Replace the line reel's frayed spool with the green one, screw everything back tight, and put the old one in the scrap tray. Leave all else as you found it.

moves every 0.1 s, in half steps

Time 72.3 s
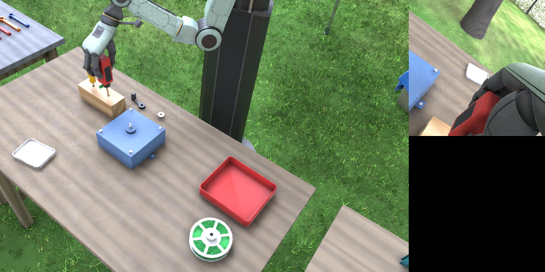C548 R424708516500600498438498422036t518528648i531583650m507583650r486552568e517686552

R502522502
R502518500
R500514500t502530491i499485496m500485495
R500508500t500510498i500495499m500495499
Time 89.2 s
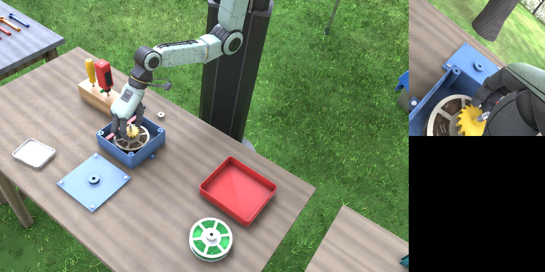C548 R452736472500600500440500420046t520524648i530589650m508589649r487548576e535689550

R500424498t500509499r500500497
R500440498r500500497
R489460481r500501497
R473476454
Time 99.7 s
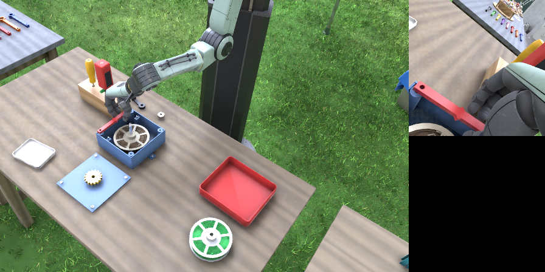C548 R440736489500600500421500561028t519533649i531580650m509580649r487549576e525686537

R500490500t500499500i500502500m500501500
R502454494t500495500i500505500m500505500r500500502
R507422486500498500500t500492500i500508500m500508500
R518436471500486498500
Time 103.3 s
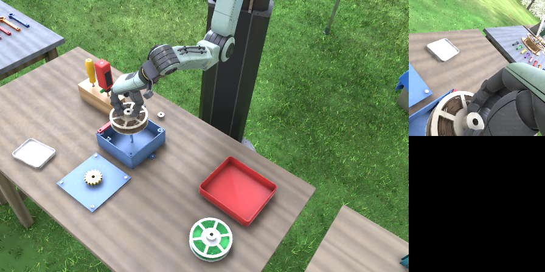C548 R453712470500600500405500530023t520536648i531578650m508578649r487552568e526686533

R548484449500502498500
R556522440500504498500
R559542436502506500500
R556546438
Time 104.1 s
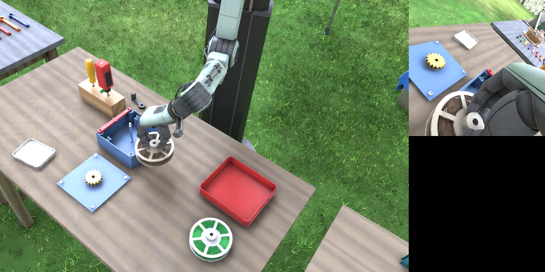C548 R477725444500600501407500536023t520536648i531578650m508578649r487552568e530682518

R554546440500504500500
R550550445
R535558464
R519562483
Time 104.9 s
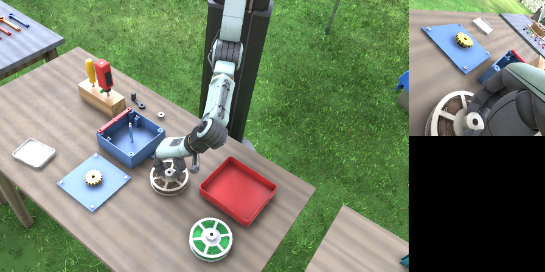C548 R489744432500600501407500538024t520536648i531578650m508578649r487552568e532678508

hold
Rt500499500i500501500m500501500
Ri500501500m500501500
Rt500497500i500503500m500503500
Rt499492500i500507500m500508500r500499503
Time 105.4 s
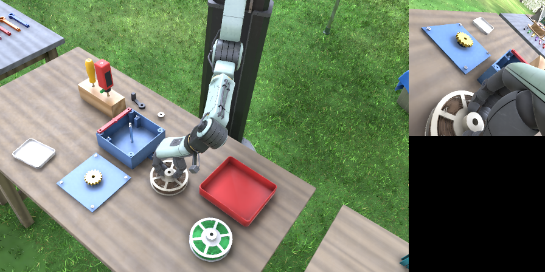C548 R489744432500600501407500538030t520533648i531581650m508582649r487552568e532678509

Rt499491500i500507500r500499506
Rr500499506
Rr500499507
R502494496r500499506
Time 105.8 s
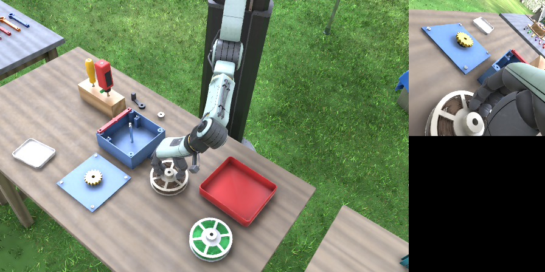C548 R489744432500600501407500538044t519525648i531587650m508588649r487550576e532678509

R509468483r500498505
R518446469500498500500
R523458463500486500500
R525482458500474500500
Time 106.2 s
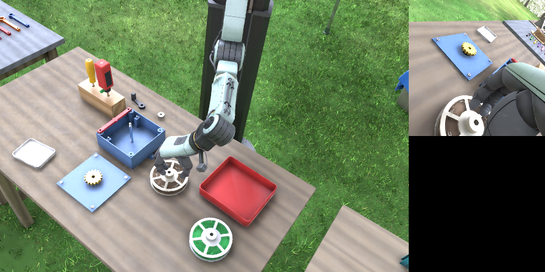C548 R493735426500600501405500531044t519524648i531587650m508588649r487548579e533676505

R530492450500468500500
R534492440500466500500
R541492433498466498500
R543492429498466498500
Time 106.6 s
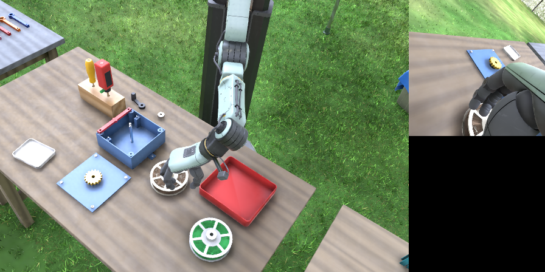C548 R501734412501600501400501506044t519524648i531587650m508588649r487548579e536674501

R543494431500466500500
R541492429498466500500
R541492429498466500500
R541492431498466500500
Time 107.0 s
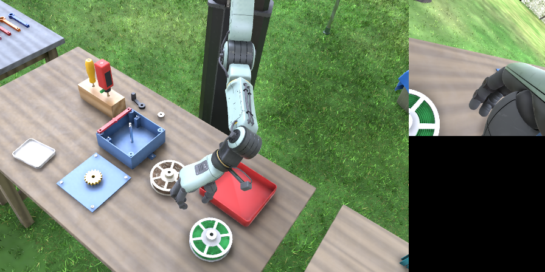C548 R510732396500600501402500480044t519524648i531587650m508588649r487548579e539668493

R541492433498466498500
R538494436498466498500
R532496448498466500500
R525502458498470500500
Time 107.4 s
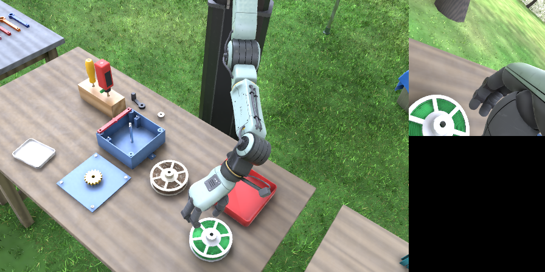C548 R518731384500600501411500455044t519524648i531587650m508588649r487548579e541663486

R520516465498482498500
R518528467498492498500
R514528475
R507514488
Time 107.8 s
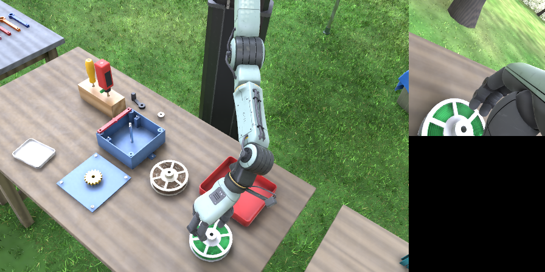C548 R522736377500600501414501450044t519524648i531587650m508588649r487548579e543656479

hold
R500498502
hold
hold
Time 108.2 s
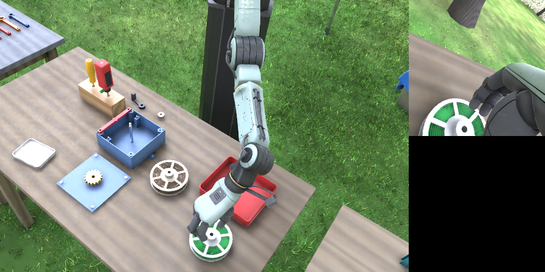C548 R522736377501600500413501450044t519524648i531587650m508588649r487548579e543656479

hold
hold
R498500500
hold
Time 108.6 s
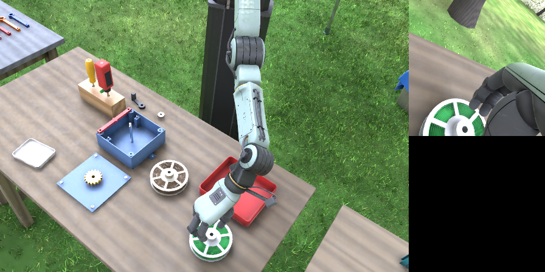C548 R522736377501600500413501450044t519524648i531587650m508588649r487548579e543656479

hold
hold
R504518500
R506534502
R504532500500500502500
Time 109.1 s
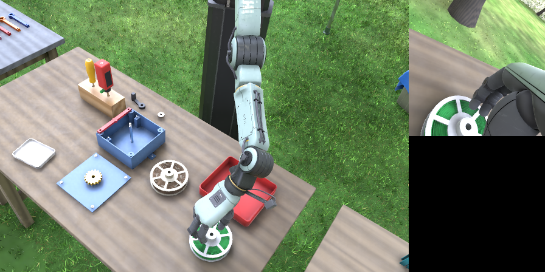C548 R523740377501600501413501450044t519524648i531587650m508588649r487548579e543654477

R502522500t500501500i499499500
R500512500t500505500i499495500m500496500
R500508500t500508500i500492500m500493500
Rt500510500i500489500m500490500
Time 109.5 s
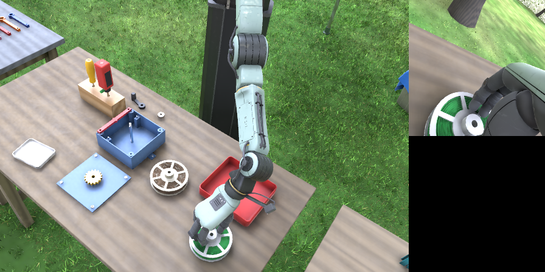C548 R523744377500600500413500450037t519528648i531583650m508585649r487548579e543651474

Rt500510500i500496500m500490500
Rt500498500i500495500m500496500
Rt500499500i500499500m500501500
Rt501506498i499495499m500498499r500500499
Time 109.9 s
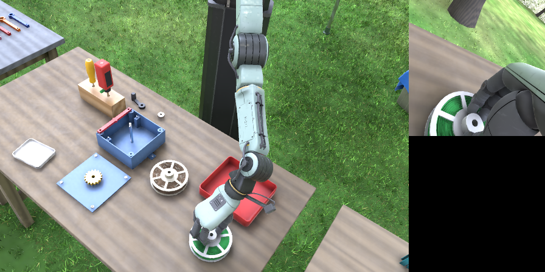C548 R523744377500600500413500450028t519531649i531577650m508578649r487548579e543651474

R500496500t501515497i499493498m500495498r500500497
R500490500t501514497i499494498r500500496
R500488500t501510498m500496499
R500490502t501510497i499493498m499495498r500500497
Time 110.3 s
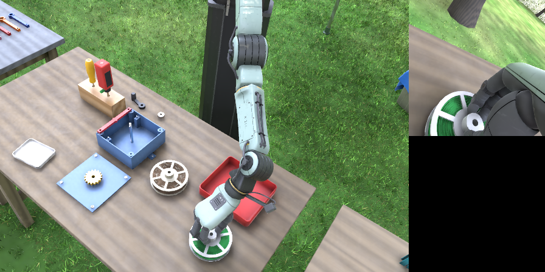C548 R523742377500600500413500450024t519534648i531577650m508578649r487548576e543652476

R493484512r500500497
R485474521t502513497i499491498m500493498r500500497
R480472527500502500500t502515497m500493498r500501497
R480472527t502517496i498490497m500492498r500501497
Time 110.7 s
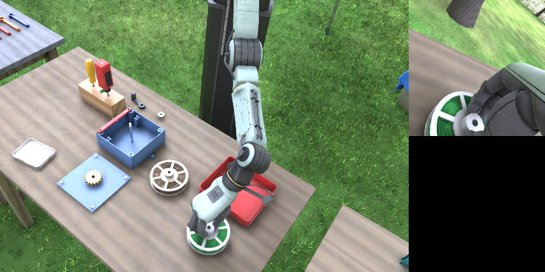C548 R520738381500600500413500450023t519534648i531576650m508577649r487549572e542661484

R474474534500506500500t502518495r500501497
R460476553500518500500t502519495i498489497m500491497r500501497
R449476571500526500500
R442476580500526500500
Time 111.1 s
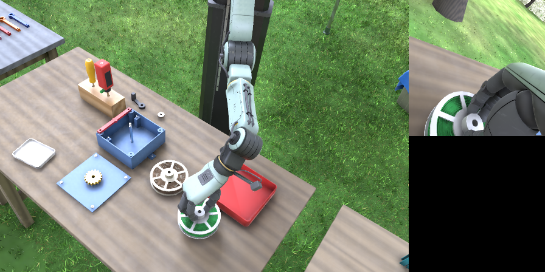C548 R512732392500600500408500461023t519534649i531576650m508576649r487550569e539670494

R438476584502522500500r499502499
R436476584502522500500
R438476584502522500500
R438476584502522500500
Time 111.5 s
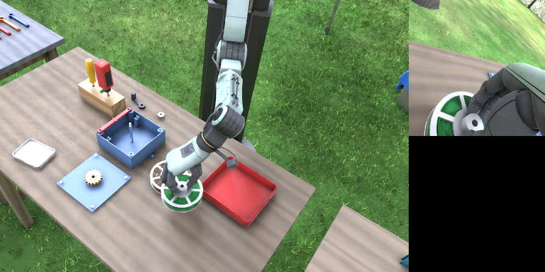C548 R498727411500600499403500477023t519534649i531576650m508576649r486552568e535677507

R436474584502522500500
R436474586502522500500
R436476586502522502500
R436476584502522502500
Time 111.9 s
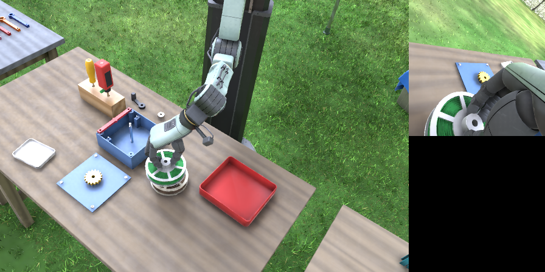C548 R484721429500600499400500493023t519534649i531576650m508576649r486552567e532682518

R436476584502522500500
R438476584502522500500
R436474584502522502500
R436474586502522502500
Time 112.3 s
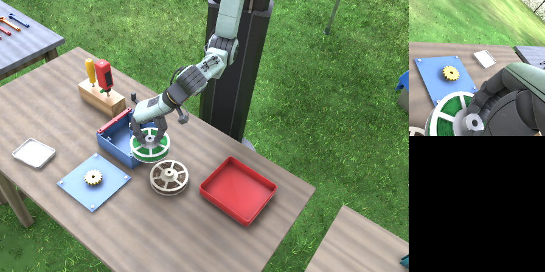C548 R470716448500600499400500509023t519534649i531576650m508576649r486552567e529684526

R436476584502522500500
R438478582502526500500
R443486574502526502500
R451508565502516502500
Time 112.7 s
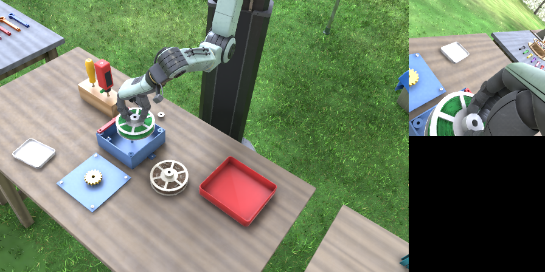C548 R457712466500600500404501527023t519534649i531576650m508576649r486552567e527685531

R465520548
R482514525502502500500
hold
hold
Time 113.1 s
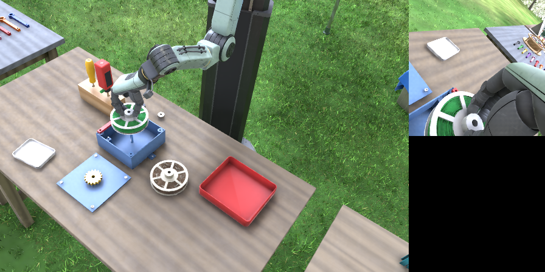C548 R452714472501600500405501530023t519534649i531576650m508576649r486552568e527686534

hold
hold
R500502500500500502500
R500508498
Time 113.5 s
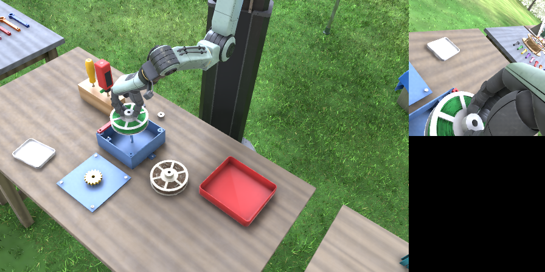C548 R452715472500600500405500530023t519534649i531576650m508576649r486552568e527686534

R500516498
R500524500
R500540500
R500554500
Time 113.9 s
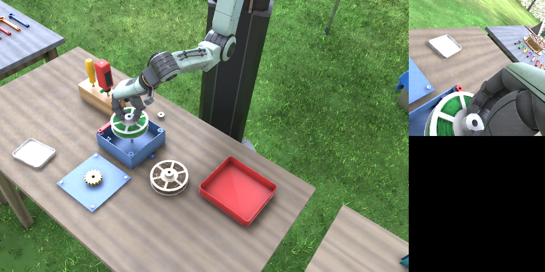C548 R452721472500600501405499530023t519534649i531576650m508576649r486552568e528686536

R500562500
R500562500500500500500
R500560500
R500556500
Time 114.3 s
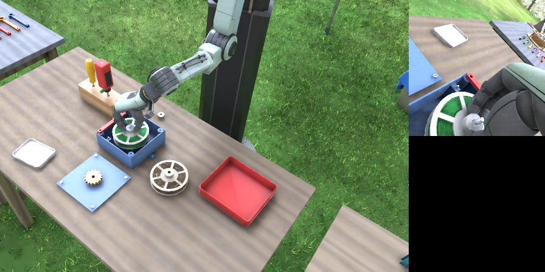C548 R452735472500600501405500530023t519534649i531576650m508576649r486552568e529687537

R500540500
R500522500
R500508500
R500504500
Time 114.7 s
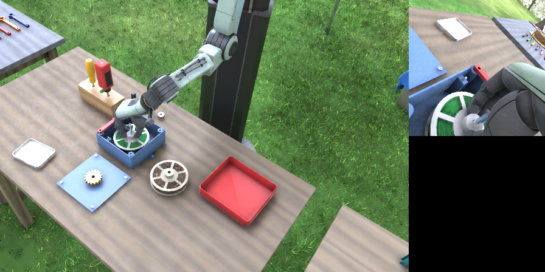C548 R452741472500600501405500530023t519534649i531575650m508576649r486552568e529687538

Rt504519495
hold
hold
Rt501510498i499495499m500496499
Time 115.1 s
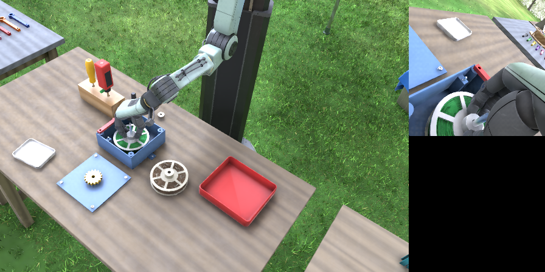C548 R452741472500600501405500530023t519534649i531575650m508576649r486552568e529687538

R500498500t499500500i500499500m500501500
R500496500t499500500i500501500
R500496500t500499500m500501500
R500496500i500501500m500501500
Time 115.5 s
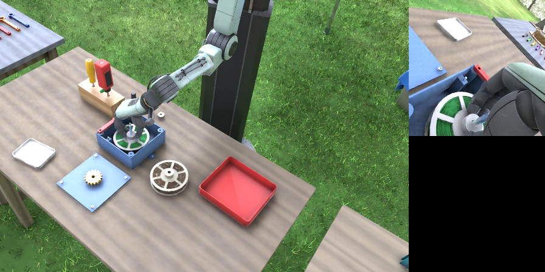C548 R452741472500600501405500530027t518532649i531577650m508578650r486552568e529687538

R500496500t500499500i500501500
R500496500t500496499i500505499m500505499r500500501
R500490500t500501500i500500499m500499500r500498503
R500454500t500503500i500499500m500498500r500498505
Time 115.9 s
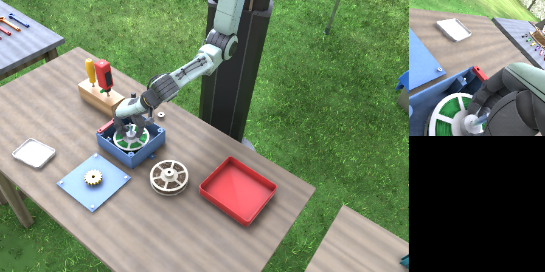C548 R452740472500600501405500530032t518530649i531580650m508581649r486552569e529687538

R500418502500502500500t501505500r501497507
R491416517500508500500r501498507
R480438533500514500500r501499506
R469466546500524500500r500500504
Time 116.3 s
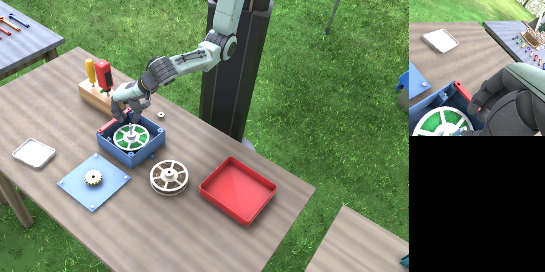C548 R450724475499600500406499535024t519534649i531578650m508577650r487548577e528687537

R462490554500532498500
R464508554500536500500
R469520548500532500500r500500501
R478544535500520500500
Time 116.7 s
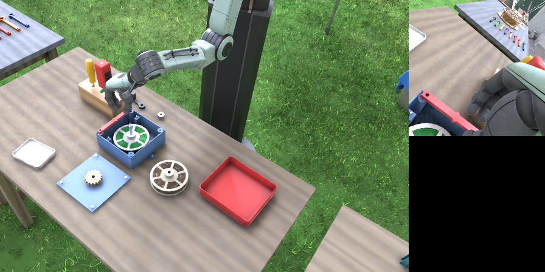C548 R442724486500600499418501557024t519535649i531578650m508577650r487549579e524686536

R489564521
R495554510
R500532502t500501500i500497500m500499500
R500516500t500505500i500494500m500495500
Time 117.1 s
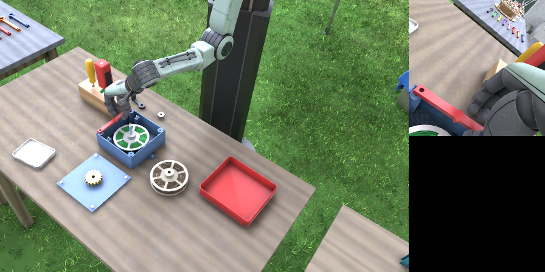C548 R440735489500600499420501560024t519535649i531577650m508577650r487549580e525686538

R500508500
Rt500504500m500496500
Rt500503499i499497499
Rt501509497i499495498m500496498r500500497
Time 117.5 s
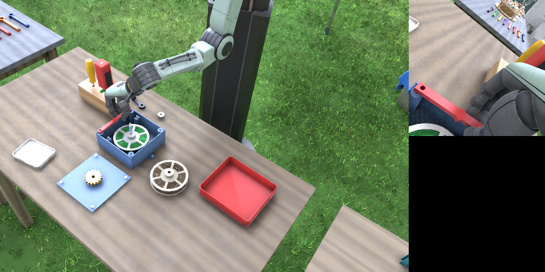C548 R440736489500600499420500560014t519540648i531572650m508572650r487549580e525686538

Rt500499500i500499500m499500500r500499500
Rt501504499i500497499m500498499
R500498500t501512497i499493498m499494498r500500498
R500496500t502522493i498489496m500490496r500500496
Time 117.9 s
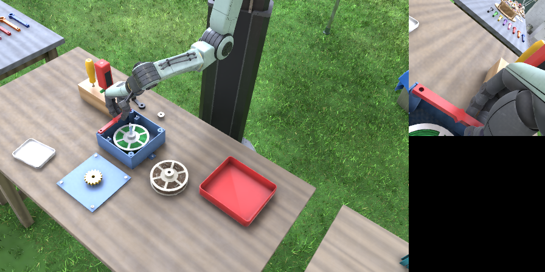C548 R440736489500600499420500560011t520541648i531570650m508571649r487548579e525686538

R500492500t502523492i498488496m499489496
R502488498r500500497
R515484489i498488496m499489495r500500497
R529484480502502500500r500500497
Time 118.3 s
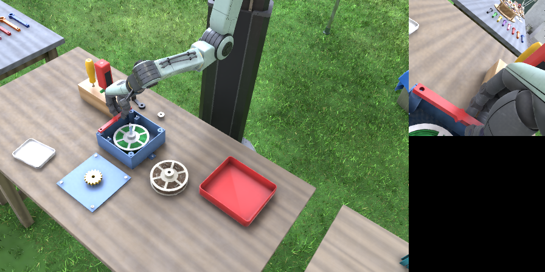C548 R441734488500600499420500560009t519542648i531569650m508570649r487548574e525686538

R534492476r500501497
R530504476500502500500r500501497
R519514485
R511518493m499490496r500501497
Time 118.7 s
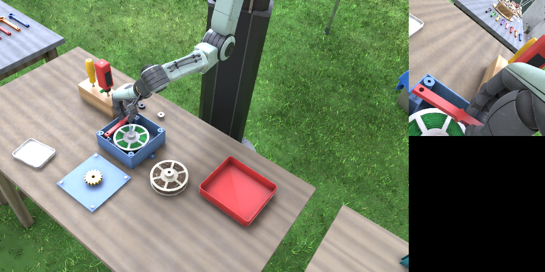C548 R447734484499600500421499561009t519542648i531569650m508570649r487549570e526686536

R504512498
Rt502520493i498489496r500501498
R500500500r500502499
hold
Rm500491496
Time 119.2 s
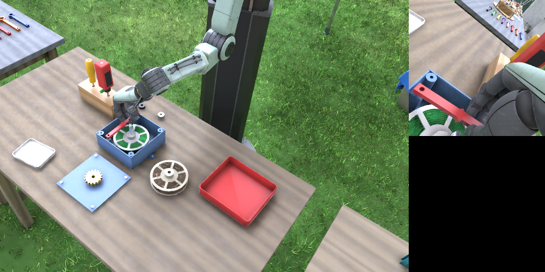C548 R448736483500600500421500561009t519542648i531569650m507570649r487551567e527686537

R500500498500504504500t502519493i498490496
R500500498502506506500
R500506498
R500512500
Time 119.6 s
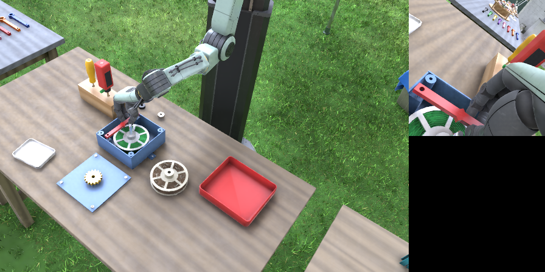C548 R448736483497600501422497563009t519542648i530569650m508570649r487552567e527686536

R500512500
R500512500t502520492i498489496
R502510500
R502506500
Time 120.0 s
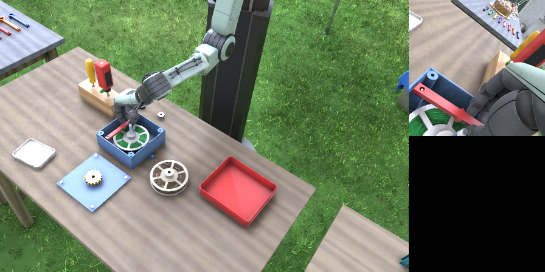C548 R448739483497600501422497563009t519542648i530570650m508570649r487552567e527686536

Rt502521493i498488496m499489495
hold
hold
Rt501511497i499494498m500494498
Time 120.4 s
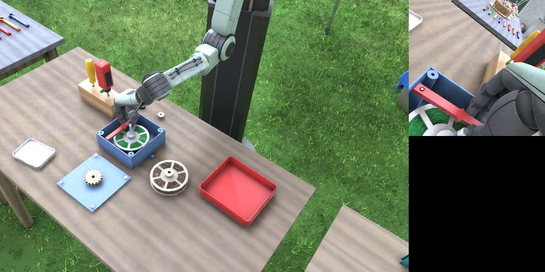C548 R448739483497600501422497563009t519542648i530570650m507570649r487552567e527686536

R500498498t500500499i500500499m501500500
Ri500501500m500501500
R500496500t500499500i500501500
Rm500501500
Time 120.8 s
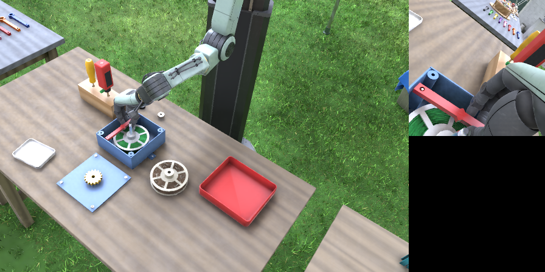C548 R448739483497600501422497563012t519541648i531572650m508572650r487552567e527686536

R500490500
R500454500t500497500i500504500m500504500
R498418496t501491500i500510500m500508500r500498505
R493422479500496500500t501487500i500512500m500511500r500497508
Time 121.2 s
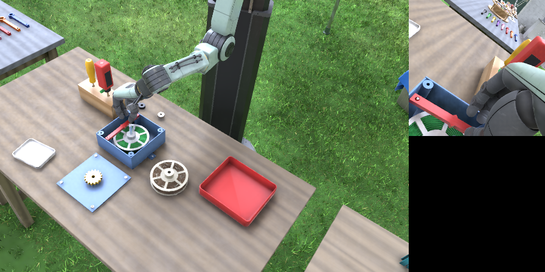C548 R448729483497600500422497563019t519537648i530575650m508576650r487551568e526686535

R485446463502488500500t500487501i500512500m500511500r500497508
R483472463502476500500t500488501i500511500m500511500r500499507
R488492469500468500500t500489500i500511500m500511500
R490502473500464500500t500488500i500511500m500511500r500500503
